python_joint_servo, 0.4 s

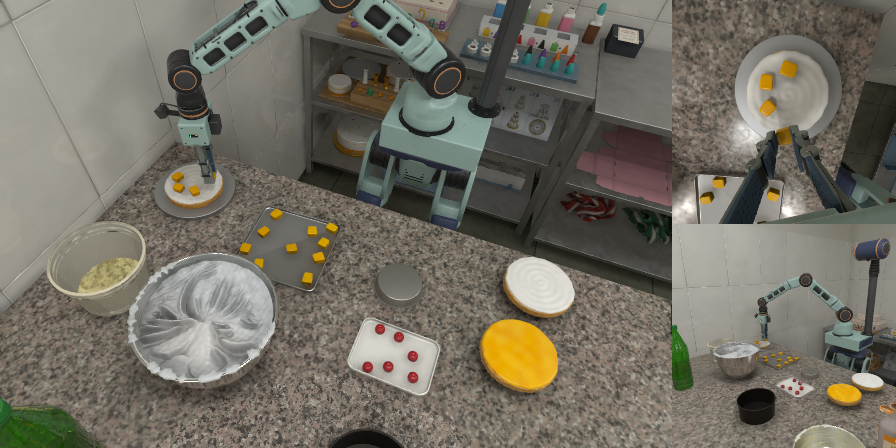R joints 47 43 -5 78 4 60 13, 402 -451 964, -1 1 -100, -92 -40 1, 23. Torso joints 382. Base. Camera 1096 137 1784, -61 -22 -76, -37 93 3
arm.servo_j([0.826, 0.755, -0.086, 1.364, 0.066, 1.039, 0.234])
arm.gripper.move(0.023)
torso.move(0.382)
base.move(0.000, 0.000, 0.000)

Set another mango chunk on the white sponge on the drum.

arm.servo_j([0.849, 0.821, -0.088, 1.337, 0.071, 0.995, 0.209])
arm.gripper.move(0.022)
